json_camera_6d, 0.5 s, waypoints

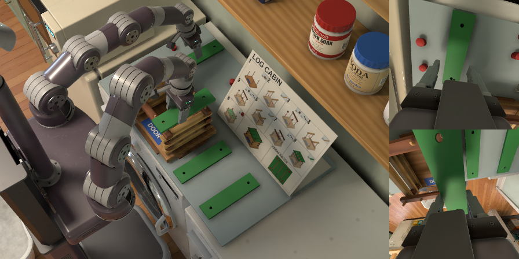R -58 -55 1715, -11 58 81, 57 70 -42, 57. L -6 -315 2066, 16 41 89, 57 70 -43, 68. Base. Camera 1694, -3 -51 -86
{"right": {"position": [-0.058, -0.055, 1.715], "rotation": [0.814, -0.417, 0.404, 0.571, 0.704, -0.423], "gripper": 0.057}, "left": {"position": [-0.006, -0.315, 2.066], "rotation": [0.803, -0.583, 0.123, 0.573, 0.698, -0.429], "gripper": 0.068}, "base": [0.000, 0.000, 0.000]}

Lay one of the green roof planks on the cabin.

{"right": {"position": [-0.054, -0.043, 1.743], "rotation": [0.813, -0.406, 0.418, 0.570, 0.700, -0.429], "gripper": 0.047}, "left": {"position": [-0.006, -0.310, 2.072], "rotation": [0.802, -0.586, 0.116, 0.573, 0.700, -0.427], "gripper": 0.068}, "base": [0.000, 0.000, 0.000]}
